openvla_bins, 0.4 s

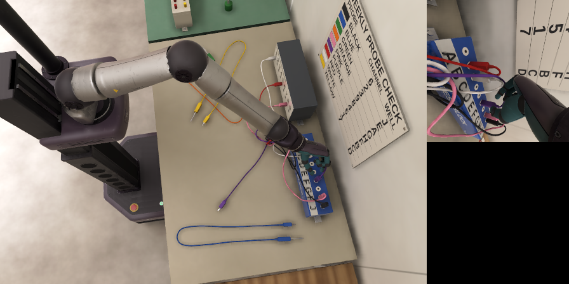R 346 94 1061, 26 86 43, 95 -32 6, 10, tips 15 30 124, 15 65 125, 6 45 78, -10 41 65, -21 39 60. Base. Camera 1168, -5 -33 -94

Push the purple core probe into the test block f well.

97 96 95 137 118 114 25 128 128 128 129 127 128 128 128 127 128 127 128 128 128 128 128 128 128
